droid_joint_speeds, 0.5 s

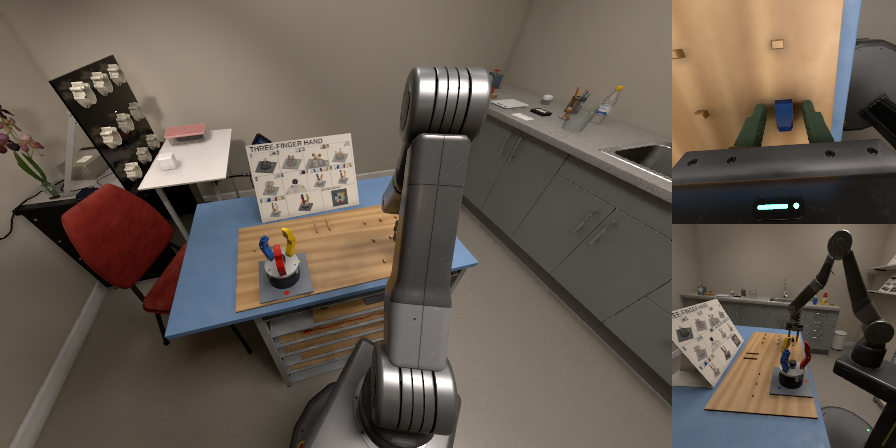R joints -25 42 99 0 39 69, 485 130 24, 0 0 -100, -69 -72 0, 42. Torso joints 469. Base. Head 31 43. Camera -98 44 676, 62 38 -68, 52 -85 0

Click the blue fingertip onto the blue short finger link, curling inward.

[0.00, 0.00, 0.00, 0.00, 0.00, 0.00, 0.99, 0.000, 0.000, 0.000, 0.000, 0.00, 0.00]
